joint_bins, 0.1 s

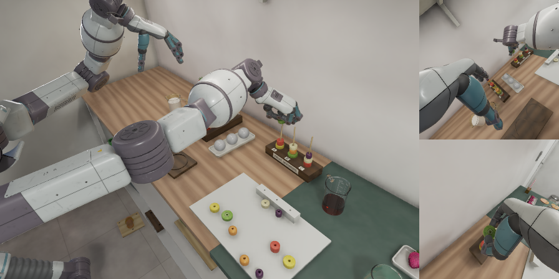R joints 128 0 -98 39 -116 75 -79, 1060 50 161, 21 22 -95, 63 -77 -4, 14, tips 26 33 134, 26 80 134, 9 56 78. L joints 113 50 -38 112 68 -112 45, 687 274 399, 0 0 -100, -100 0 0, 119, tips 21 14 152, 30 -130 154, 6 -130 154. Torso joints 364. Base. Camera 584 -700 756, 19 78 -60, 94 -32 -11

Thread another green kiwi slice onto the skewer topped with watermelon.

129 128 128 128 128 128 127 1 128 128 128 128 128 128 128 128 128 128 128 128 128 128 128 128 255 128 128 128 128 128 128 128 128 128 128 128 128 128
